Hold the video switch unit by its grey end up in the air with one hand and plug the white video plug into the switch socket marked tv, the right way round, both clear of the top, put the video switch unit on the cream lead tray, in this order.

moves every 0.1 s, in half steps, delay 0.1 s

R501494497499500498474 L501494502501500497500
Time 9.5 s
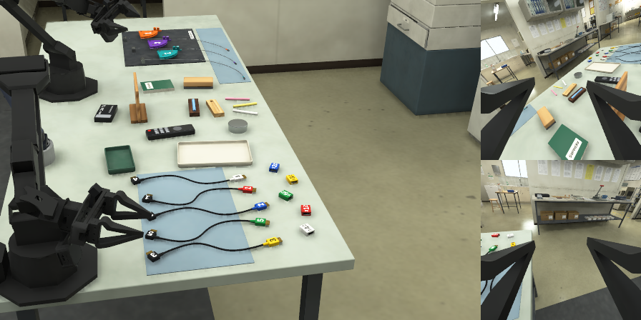C530 R457666466597520488492483402066 L415653719585511448448537423066

R502514495498498511500 L501496491506510500500
R502542489495494534500 L501500474515524501500
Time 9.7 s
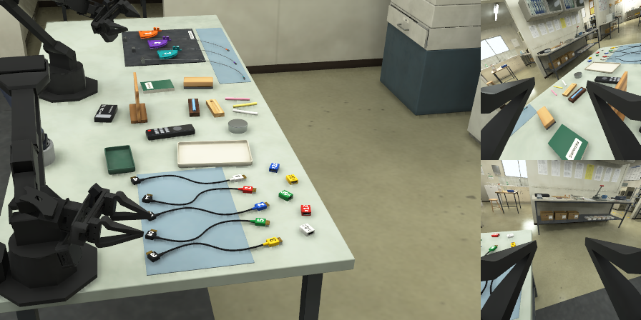C530 R457666466597520488492483402057 L415653719585511448448537423066

R503574484484486561500 L499506451530546502500
R501596478467478585500 L491512431541566502500
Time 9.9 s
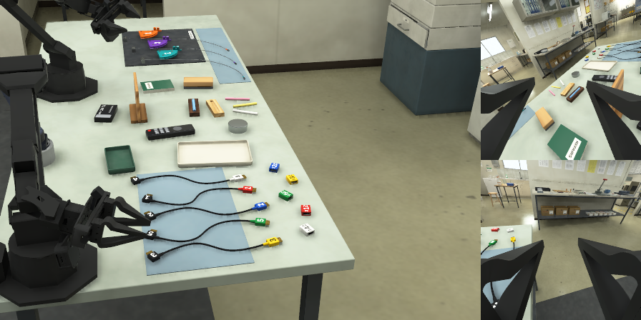C530 R457669466595529490495481402040 L415653717582514444443540428066

R504592477446464590500 L481518420549582501500
R513572478428450587500 L473522416553592500500
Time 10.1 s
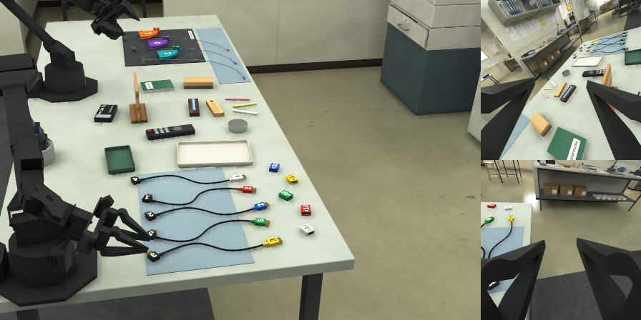C530 R457675466590544492502477403040 L415654714574520436435545439066

R532542484416434574500 L466526419554596497500
R555516493411422559500 L460530425552598496500
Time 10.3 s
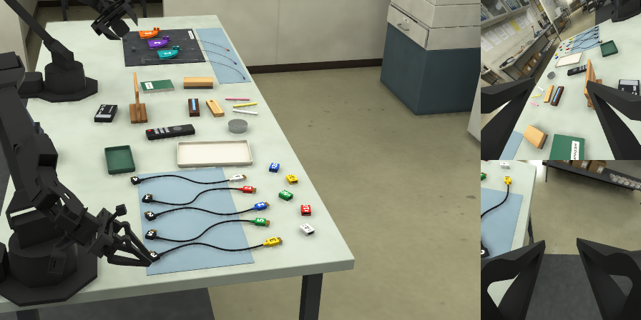C530 R457684464573568493526463411040 L412657706553532422421553469066

R578498509410410544500 L456532433550598492500
R598488530413402534500 L454534440548600491500
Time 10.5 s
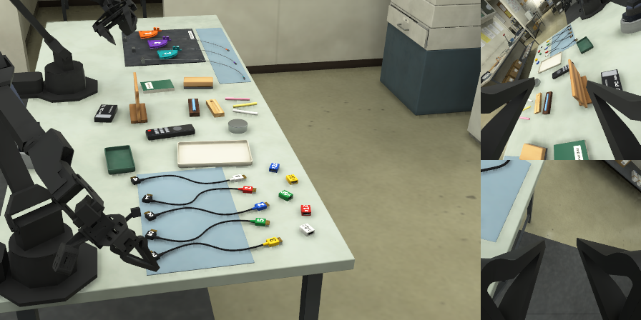C530 R460686464562578491550451429040 L409660700533543416417556497066

R616482555415396525500 L455534448545600490500
R625482578419392517500 L457536458543600488500
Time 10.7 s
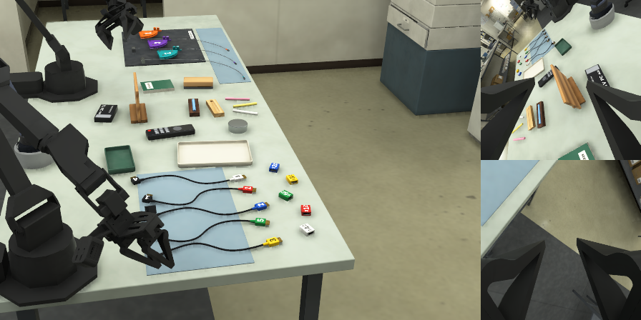C530 R467686466556582489571445456040 L405663696512554416422557526066

R629482601423392511500 L460536466540602487500
R625486620427394506500 L464538473538602488500
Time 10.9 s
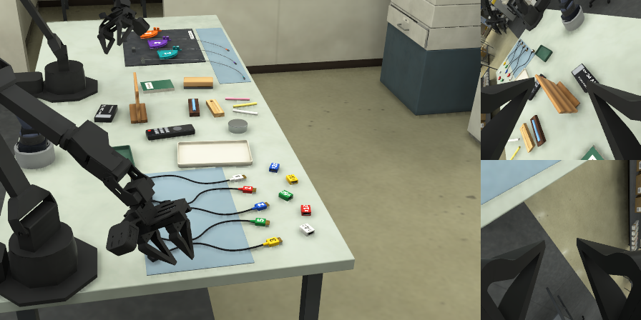C530 R476686472555583488582444490040 L401666692492563423434554551066

R617490638432400502500 L470538477536604489500
R606494653437404496500 L475538479534604489500
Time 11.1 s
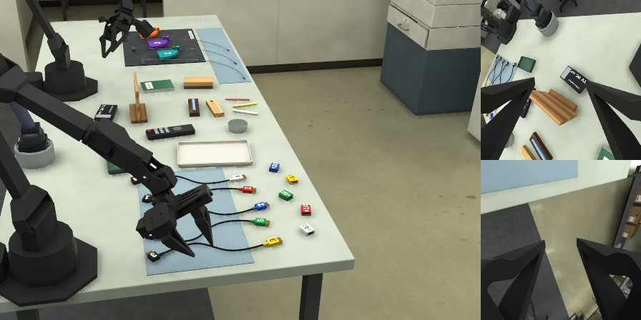C530 R485685480555582487582448523040 L398669691475571434452550572066

R593496666443408491500 L482538481534604489500
R580500677446412488500 L489540481532606488500
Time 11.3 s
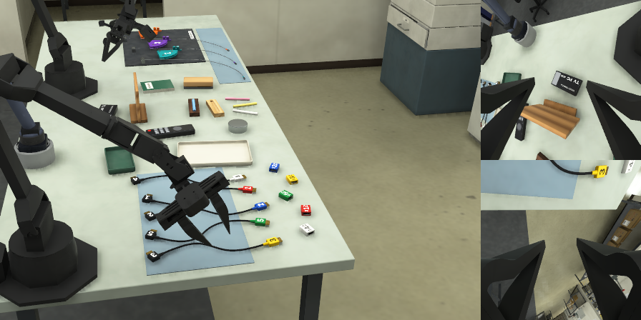C530 R492686491558581488574455551040 L396672689461577450475544587066

R566500685452416486500 L496540478530606489500
R551500690456418484500 L502540476530606489500
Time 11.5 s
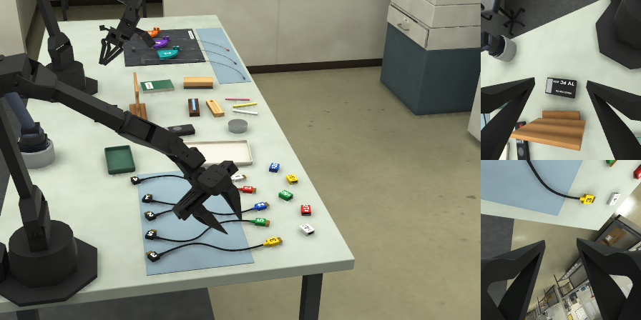C530 R498687504561578490559463572040 L395676688452582469502536593066

R535500694461422482500 L508538469531606491500
R520502693465424481500 L513536461529606491500
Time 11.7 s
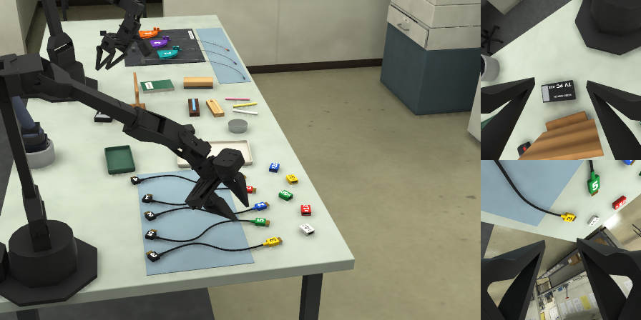C530 R502688517565576495541471586040 L395679687448585490529528591066

R506506694469428479500 L517534453529606491500
R491508695471428479500 L516534445528606490500
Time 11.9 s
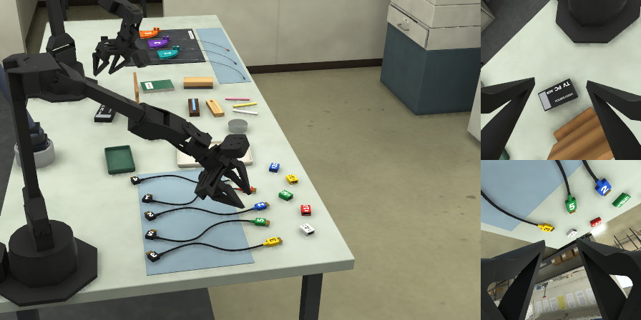C530 R503688528568574499527476593040 L395681685449586506548522585066

R477510692473430478500 L515534437528604490500
R465510688476432477500 L514536429528604490500
